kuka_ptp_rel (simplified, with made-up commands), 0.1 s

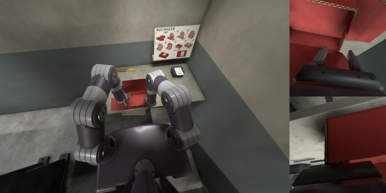R joints -16 49 49 86 15 -41 2, 475 -110 27, 61 0 -79, 1 100 0, 13. L joints -16 39 36 103 16 -37 0, 488 104 106, 61 -1 -79, 1 100 0, 65. Torso joints 798. Base. Camera 7 -10 862, 50 -7 -86, -14 -99 0

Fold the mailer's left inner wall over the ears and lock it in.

R: PTP_REL {A1 0.03, A2 -0.03, A3 0.04, A4 0.03, A5 -0.06, A6 -0.06, A7 0.04}
R: GRIP(3.8)
L: PTP_REL {A1 4.19, A2 -0.67, A3 1.06, A4 0.94, A5 -5.57, A6 -1.29, A7 1.13}
